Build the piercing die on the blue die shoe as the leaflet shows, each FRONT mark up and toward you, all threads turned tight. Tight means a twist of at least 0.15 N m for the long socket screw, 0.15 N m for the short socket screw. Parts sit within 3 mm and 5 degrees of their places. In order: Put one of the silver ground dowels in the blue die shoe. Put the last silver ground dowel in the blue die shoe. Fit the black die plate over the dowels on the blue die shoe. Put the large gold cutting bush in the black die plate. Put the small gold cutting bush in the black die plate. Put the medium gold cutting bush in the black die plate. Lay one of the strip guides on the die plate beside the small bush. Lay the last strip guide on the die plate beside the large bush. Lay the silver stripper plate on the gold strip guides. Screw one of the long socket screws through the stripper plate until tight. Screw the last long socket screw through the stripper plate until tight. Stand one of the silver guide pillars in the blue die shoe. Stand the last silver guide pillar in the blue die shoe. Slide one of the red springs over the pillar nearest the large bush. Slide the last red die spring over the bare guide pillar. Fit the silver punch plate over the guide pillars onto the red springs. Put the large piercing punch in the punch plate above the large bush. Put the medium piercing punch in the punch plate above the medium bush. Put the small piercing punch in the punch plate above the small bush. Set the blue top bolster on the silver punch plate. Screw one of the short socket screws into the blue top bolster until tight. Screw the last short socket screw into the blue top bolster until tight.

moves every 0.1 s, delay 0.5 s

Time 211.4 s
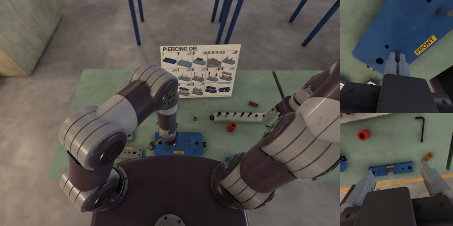C561 R612658325499600500600501500094e580546295 L499703317501600501550500413007e492577309 E499561

hold
hold
Re500500501 L499490499e502490502
L500481501
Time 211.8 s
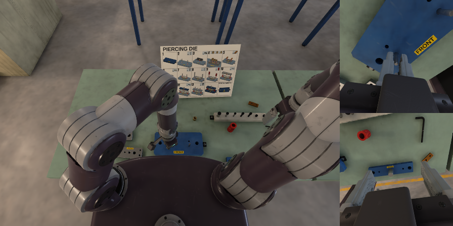C561 R611658325499600499600501501094e580546295 L499703317500600500550500413015e491577308 E499561

L503480513
Re501500500 L503481525500502500540e490488502
L492485533500506500540
L479489538500509500540
L470494540501512500519
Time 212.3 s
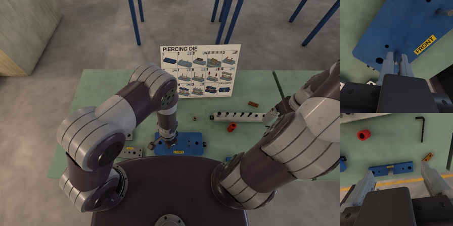C561 R611658325499600499600501500094e580547295 L499702317500600500550500413015e491576308 E499561

L465498542501514500500
L467501546501514501500
L472504549501513501500
L474507551501512501500
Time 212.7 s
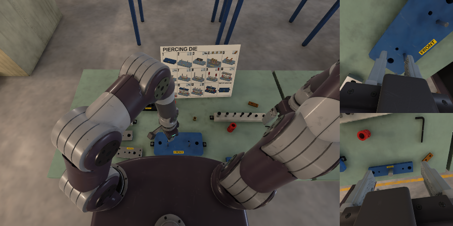C561 R611658325499600500600501501094e580547296 L499694327501600500546499411053e486570310 E499561

L475510550501512501500
L475513548501513501500
L476516545501513500500
L482518533501510500500
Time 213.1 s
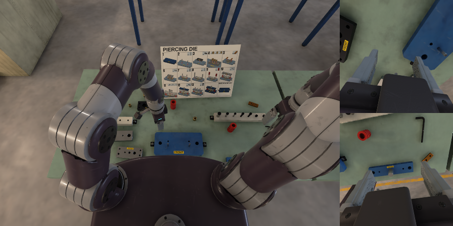C561 R612658325499600500600501501094e580547295 L486693346501600500528499404072e475572320 E499561

L490518519502506500500
L495511509502503500500
hold
L500500499
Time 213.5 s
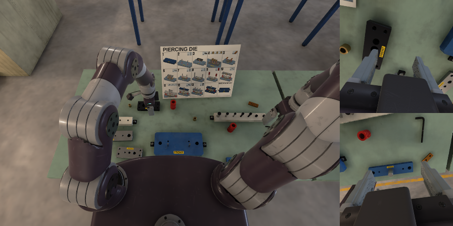C561 R612658325499600500600501501094e580547295 L475697368500600499509499400072e466582330 E499561

hold
hold
L499500499
L500505499
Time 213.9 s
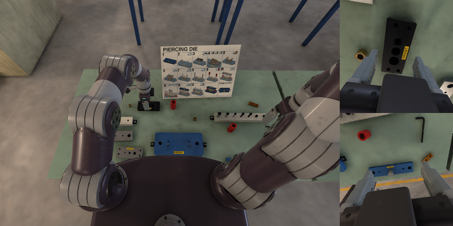C561 R612658324499600500600501501094e580546295 L470704379500600500498500400072e463593335 E499561

L502514499
L502520499
L501520499
L500515499
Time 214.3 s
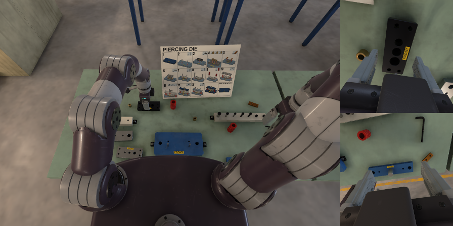C561 R612658325499600500600501500094e580547295 L470704379500600500498500400072e463593335 E499561

hold
L499500499
hold
L499499499500500500460
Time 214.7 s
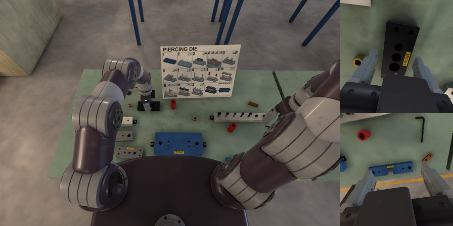C561 R612658325499600500600501501094e580547295 L471710379500600500498500400072e463598336 E499561

L499499499500500500460
L499499499500500500460
L499499499500500499490
L499499499500500499490
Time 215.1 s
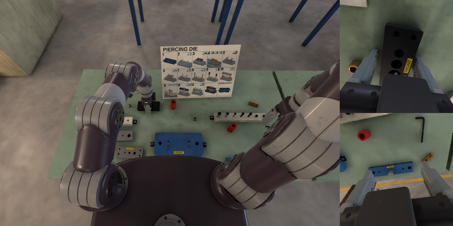C561 R612658325499600500600501501094e580547295 L471714379500600500498500400072e464602336 E499561

L499499499500500500490
hold
hold
hold
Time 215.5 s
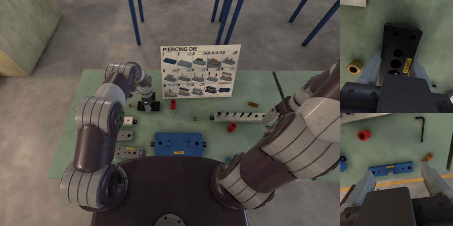C561 R612658325499600500600501500094e580547295 L471714379500600500498500400056e464602337 E499561

hold
L500488498
L502476495
L510464487
L518458475
L524463465
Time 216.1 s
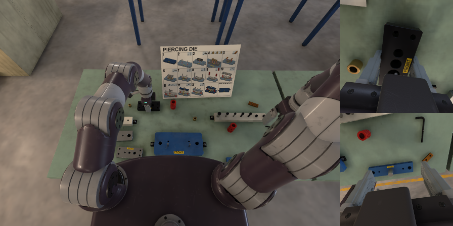C561 R612658325499600499600501501094e580547295 L471714379501600500498500400056e464601336 E499561

L529472459
L531480457
L531484456
L531488455500499500500
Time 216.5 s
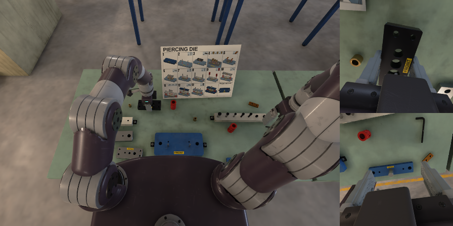C561 R612658324499600499600501500094e580546294 L476702372500600501498501400056e467587331 E499561

L532490455
L532493453
L532495454
L531499455
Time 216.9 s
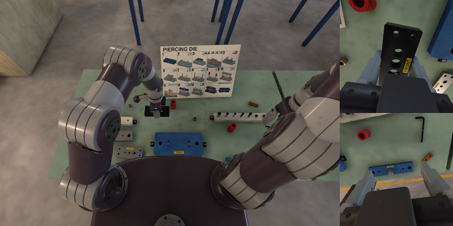C561 R612658325499600499600501500094e580546295 L487694357500600501498501400056e473577325 E499561

L528503459499500500500
L520507471
L511510483
L505506493
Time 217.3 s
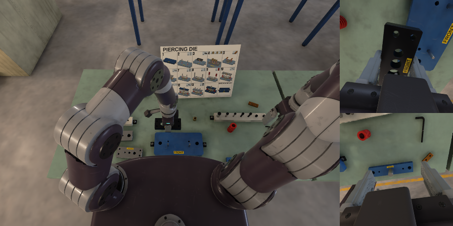C561 R612658325499600499600501500094e580546295 L501692336500600501499501400056e484571314 E499561

L501499498
hold
hold
hold
